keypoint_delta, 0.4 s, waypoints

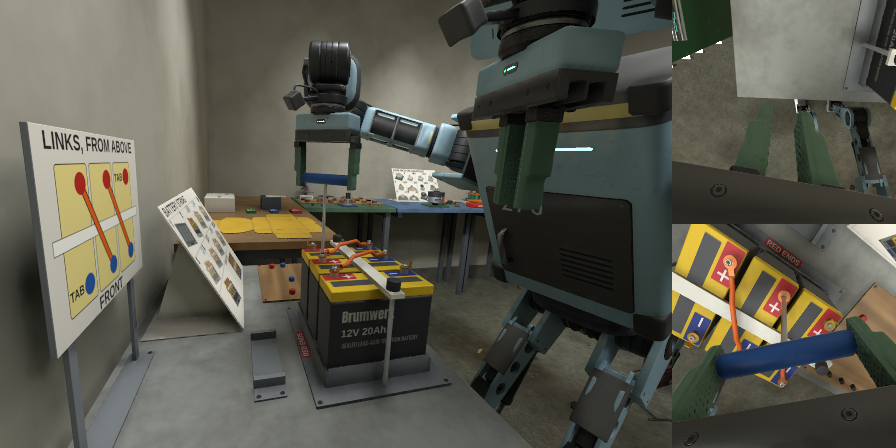R -19 34 600, 0 100 1, -89 0 46, 99. L 170 19 292, 0 100 1, -11 -1 99, 20. Base. Camera 352, 1 19 98, 100 -5 0

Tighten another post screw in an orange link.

R500482499502501552495500447 L500500500 B500500500
